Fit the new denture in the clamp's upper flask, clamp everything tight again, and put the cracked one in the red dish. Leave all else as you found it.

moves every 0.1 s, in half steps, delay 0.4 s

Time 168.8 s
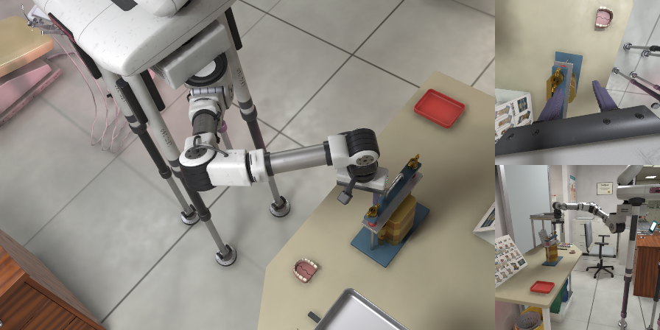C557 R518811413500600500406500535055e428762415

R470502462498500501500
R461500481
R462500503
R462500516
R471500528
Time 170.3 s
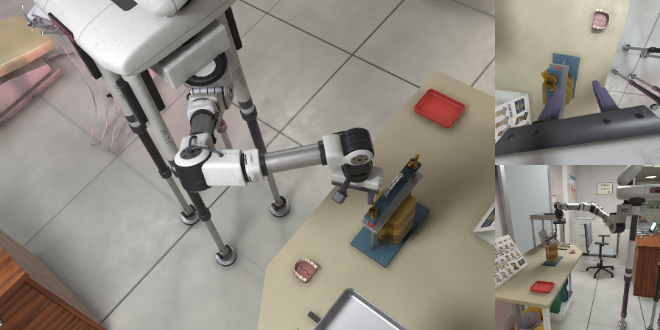C557 R515812415499600500406499534055e425761415

R484500447
R471502454
R466502473
R465500496
R461500511
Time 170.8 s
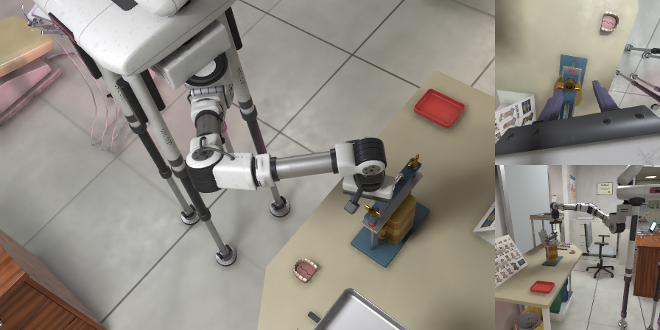C557 R518812406500600500406500534056e429763414

R465500523e464488504
R476500532e475486506
R496498542
R516500553
R527500547
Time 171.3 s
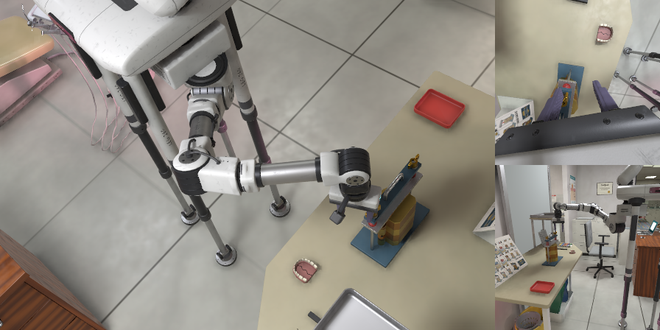C557 R509812404500600500406500534056e419763414

R532500534
R534500510
R540502493
R536502478
R526502471
